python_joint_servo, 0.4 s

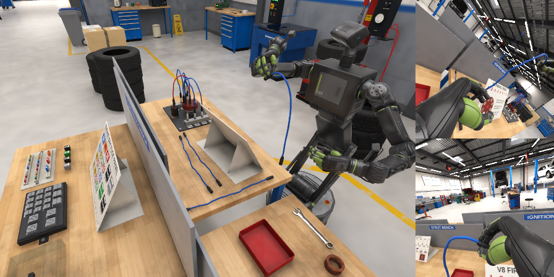R joints 92 25 -50 92 51 -69 84, 599 -8 1357, 37 71 -60, 93 -21 31, 10, tips 14 34 124, 23 58 125, 6 59 125, -10 43 56, -22 42 51. L joints 37 51 -22 76 136 -62 7, 541 260 1107, -16 -98 -10, -98 17 -6, 26, tips 15 -26 124, 24 -67 125, 6 -68 125, -10 -40 66, -21 -39 59. Torso joints 458. Base. Camera 1325 645 1708, -43 -68 -59, -84 54 0
right.servo_j([1.605, 0.432, -0.872, 1.613, 0.886, -1.212, 1.459])
right.gripper.move(0.010)
right.move_thumb(0.014, 0.034, 0.124)
right.move_index(0.023, 0.058, 0.125)
right.move_middle(0.006, 0.059, 0.125)
right.move_ring(-0.010, 0.043, 0.056)
right.move_little(-0.022, 0.042, 0.051)
left.servo_j([0.643, 0.896, -0.383, 1.323, 2.372, -1.074, 0.125])
left.gripper.move(0.026)
left.move_thumb(0.015, -0.026, 0.124)
left.move_index(0.024, -0.067, 0.125)
left.move_middle(0.006, -0.068, 0.125)
left.move_ring(-0.010, -0.040, 0.066)
left.move_little(-0.021, -0.039, 0.059)
torso.move(0.458)
base.move(0.000, 0.000, 0.000)

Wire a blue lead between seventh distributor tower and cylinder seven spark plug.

right.servo_j([1.525, 0.522, -0.754, 1.717, 0.929, -1.160, 1.560])
right.gripper.move(0.000)
right.move_thumb(0.017, 0.052, 0.117)
right.move_index(0.022, 0.049, 0.122)
right.move_middle(0.006, 0.051, 0.121)
right.move_little(-0.021, 0.042, 0.051)
left.servo_j([0.609, 0.880, -0.392, 1.366, 2.375, -1.004, 0.191])
left.move_middle(0.006, -0.068, 0.126)
left.move_ring(-0.010, -0.040, 0.067)
